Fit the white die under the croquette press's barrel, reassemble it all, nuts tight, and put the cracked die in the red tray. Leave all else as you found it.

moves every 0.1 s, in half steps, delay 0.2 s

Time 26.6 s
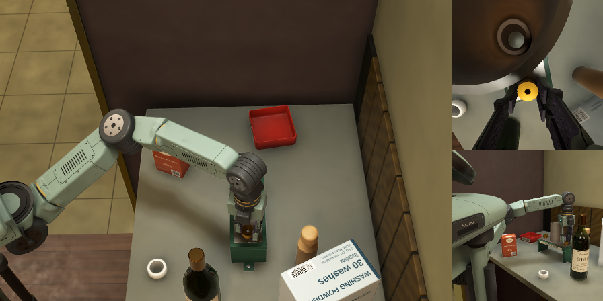C553 R500827433500600500599500486031e424785479

R498498500500414500500
R498498500500440500510
R498498500500468500500
R498498498500488500500
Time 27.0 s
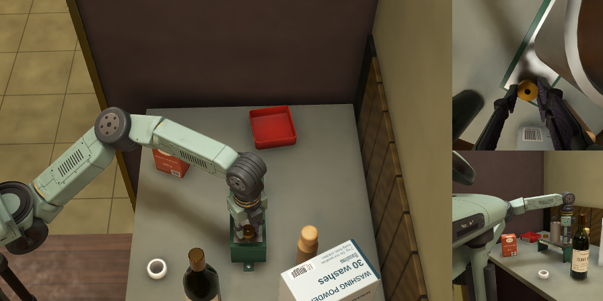C553 R500827433500600500584500554031e422781477

hold
hold
R500502500
hold
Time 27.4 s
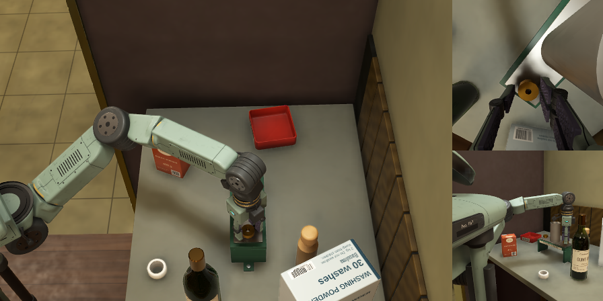C553 R500827433500600500578500562041e422780477

hold
hold
R500500500500524500500
R500500500500550500500
R500500500500576500500
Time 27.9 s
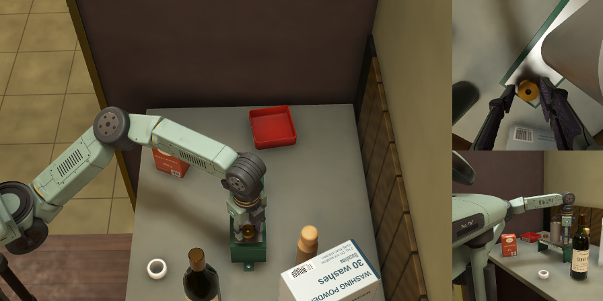C553 R500827433500600500579500561041e422780477

R500500502500598500500
R500500502500608500500
R500500502500610500500
R500500500500608500500
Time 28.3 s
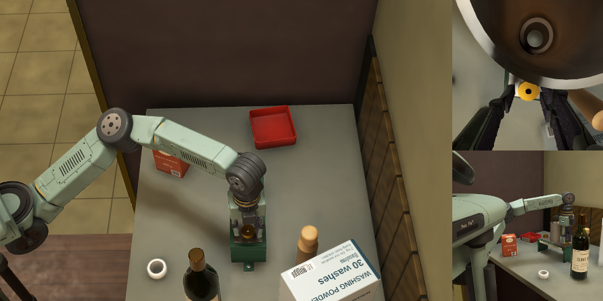C553 R500827433500600500600500502041e423783478

R500500500500610500500
R500502500500610500500
R500500500500612500500
R502500500500610500500
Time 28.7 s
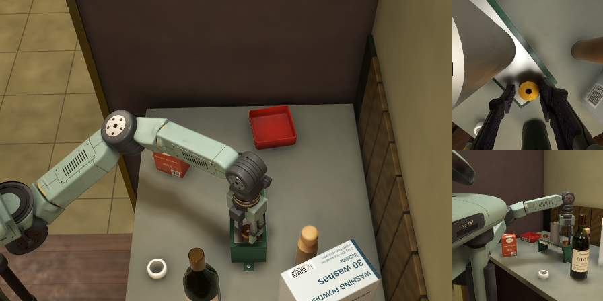C553 R500827433500600500570500429041e425787479

R502500500500610500500
R500500500500608500500
R500502500500610500500
R502500500500612500500
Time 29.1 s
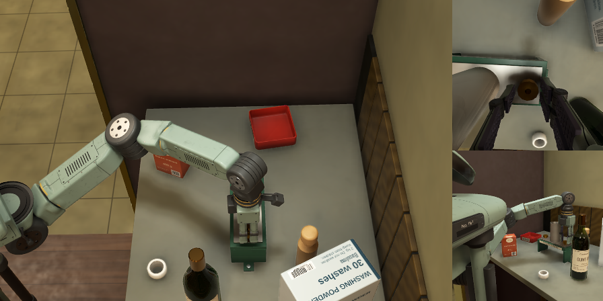C553 R500827433500600500495500400041e427791480

R500500500500612500500
R500500500500610500500
R500500498500608500500
R500500498500612500500
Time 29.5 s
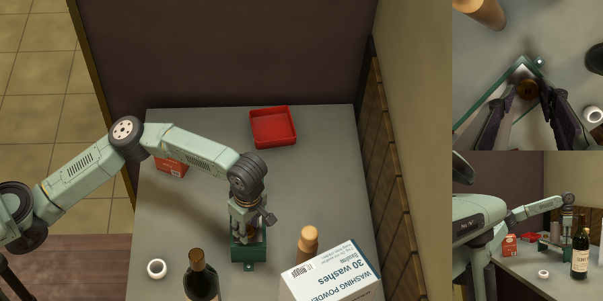C553 R500827433500600500423500436041e428794480

R500502500500610500500e496496502
R500502500500612500500
R500500500500608500500
R500500498500610500500
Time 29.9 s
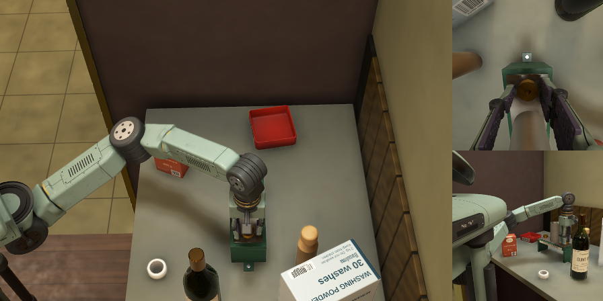C553 R500828433500600500401500513041e428795480

R500500500500610500500e496490500
R500500500500610500500
R498498500500610500500
R500502500500612502500
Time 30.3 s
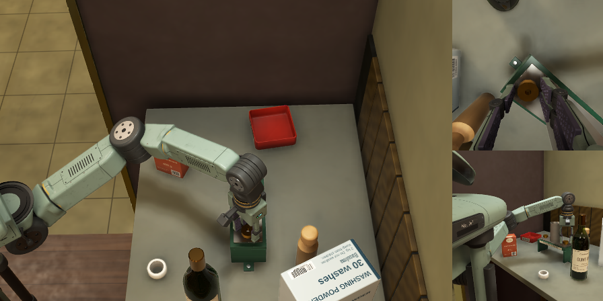C553 R500828433500600500442500582041e428795480

R500502500500606502500
R500500500500586500500
R500498500500558500460
R500500500500510500500
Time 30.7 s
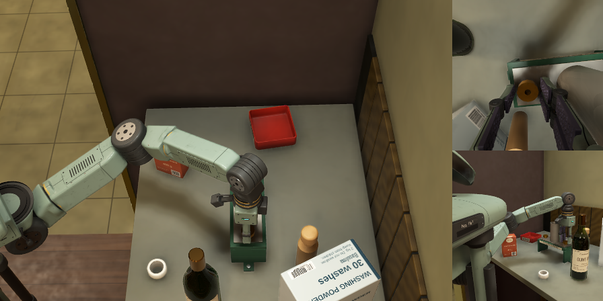C553 R500828433500600500518500598041e429797480

R500502498500464500500
R500500500500426500500
R500500498500402500500
R500498500500392500500
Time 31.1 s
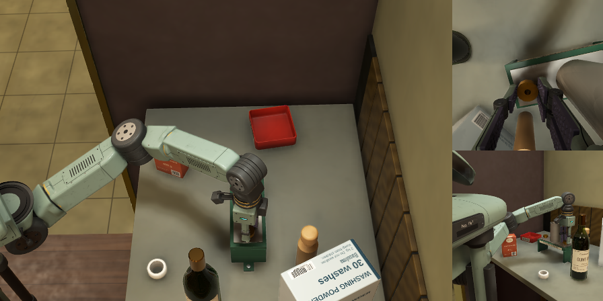C553 R500828433500600500515500599032e429797480

R500498500500392500500
R500498500500388500500
R500498500500388500500
R500498500500390500500
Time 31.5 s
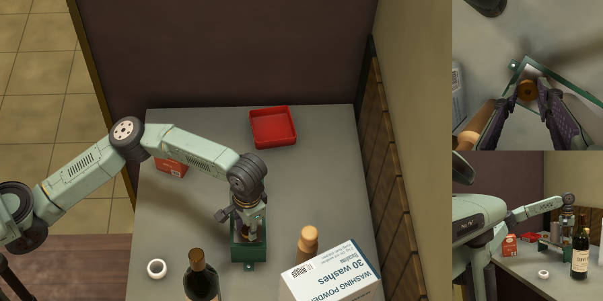C553 R500828433500600500439500579031e428795480

R500498500500388500500
R500498500500390500500
R500498502500392500500
R500498502500388500500
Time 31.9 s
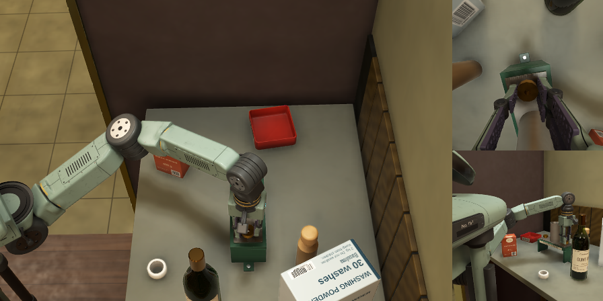C553 R500828433500600500400500508031e427792480

R500498502502388500500
R498498502502390500500
R498498502500390500500
R498498502500390500500
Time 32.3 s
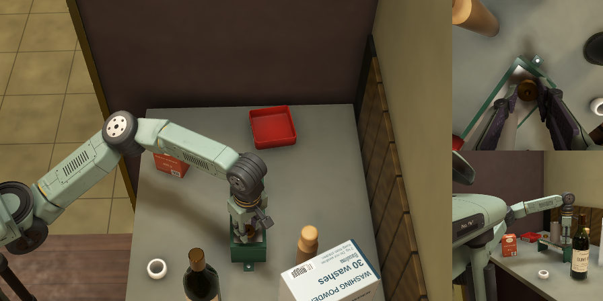C553 R500828433500600500427500432031e425788479

R498498502502390500500e498490496
R498498502500388502500
R498498502500388502500e496492498
R496498500502390500500e502504502
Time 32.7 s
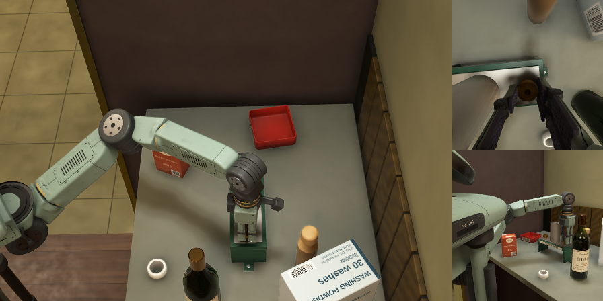C553 R500828433500600500500500400031e424785479

R496498500502388500500
R496498500500390502500e500498498
R496498500500388502500e502506500
R496498500500388502500
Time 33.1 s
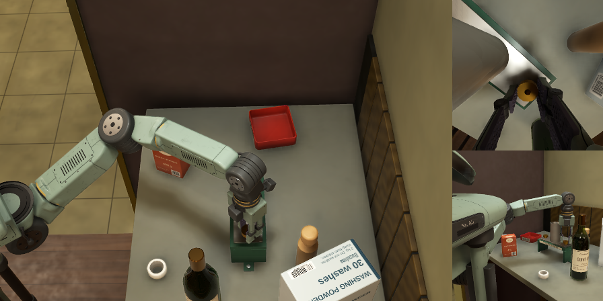C553 R500828433501600500574500433031e424784479

R496498500500388502500e502500498
R498498498500390502500e504506500
R498498498500394502500
R498498498500412500500
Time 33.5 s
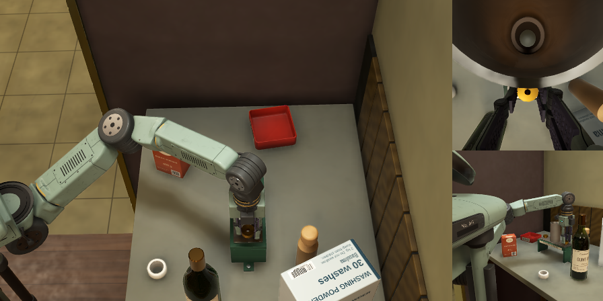C553 R500828433500600500600500510031e424784479

R498498498500438500510
R498498500500468502500
hold
R500500500
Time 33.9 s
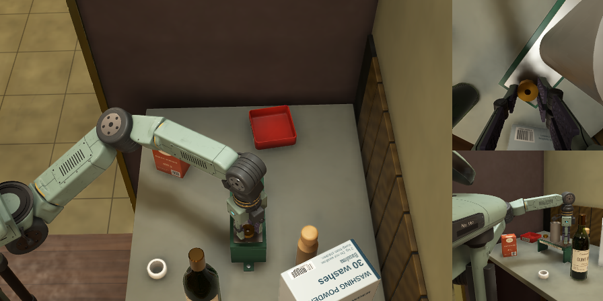C553 R500827433500600500578500562034e423783478

hold
hold
R500500500500522500500
R500502500500548498500
R500502500500578500500
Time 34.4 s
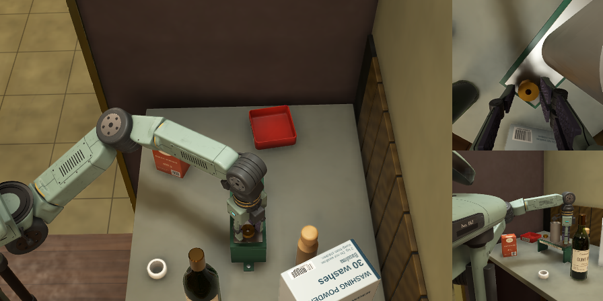C553 R500827433499600500577500564041e423782478

R500500500500598500500
R500500500500608500500
R500500502500610500500
R500500502500610500500
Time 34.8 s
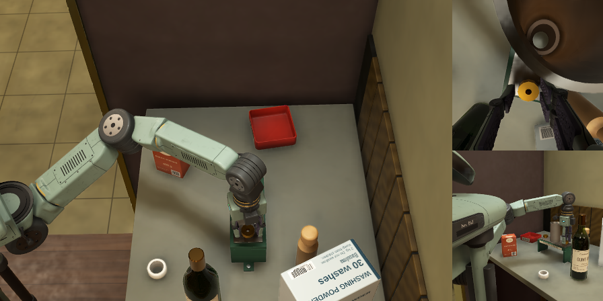C553 R500827433500600500599500515041e424785479

R500500500500610500500
R500500500500612500500
R500502500500612500500
R500500500500610500500
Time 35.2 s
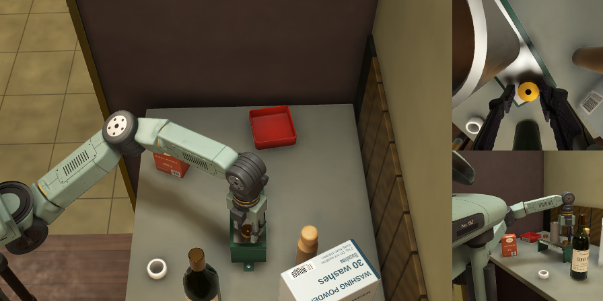C553 R500827433500600500578500438041e426789480

R500500500500610500500
R502500500500608500500
R502502500500610500500e508520499
R500502500500610500500
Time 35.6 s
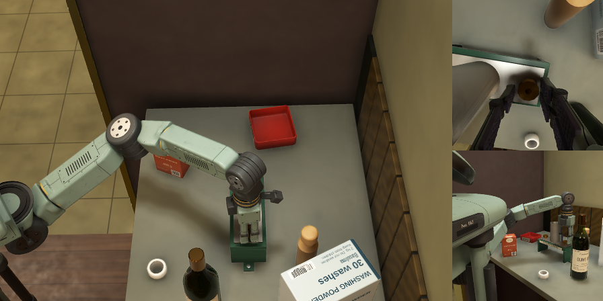C553 R500827433500600500506500400041e427792480

R500500500500608500500
R500500500500612500500e500494498
R500500500500610500500
R500500500500610500500
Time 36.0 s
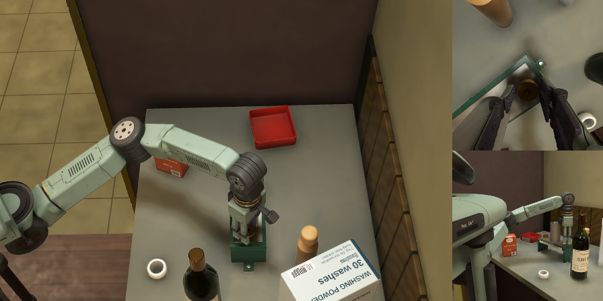C553 R500828433500600500430500428041e428796480

R502500500500612500500
R500500500500612500500e500502500
R500500498500610500500e494488500
R500500498500612500500
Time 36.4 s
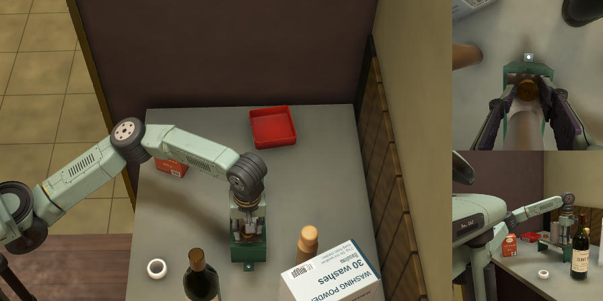C553 R500828433500600500400500503041e429796480

R500500500500610500500
R500502500500612500500
R498500500500610500500e496496502
R498500500500610500500e492488503
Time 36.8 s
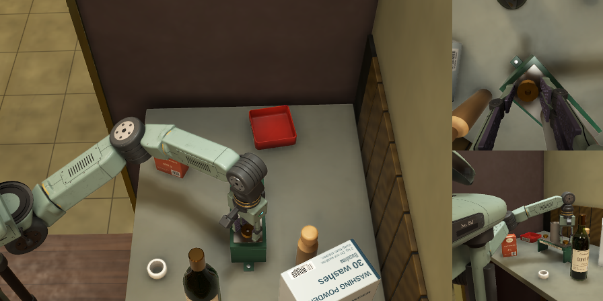C553 R500828433500600500435500576041e429796480

R500498500500608500500
R500500500500588500500
R500502500500558500460
R500500500500512500500
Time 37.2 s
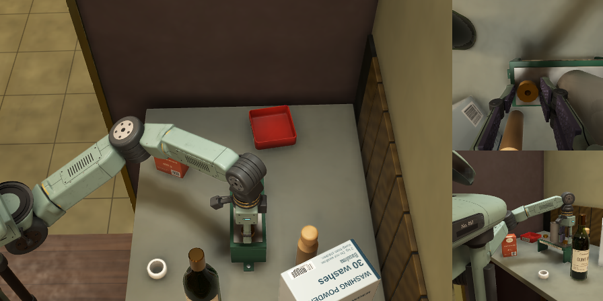C553 R500828433500600500511500599041e428795480

R500500500500468500500
R500500500500432500500
R500500498500410500500
R500500500500402500500
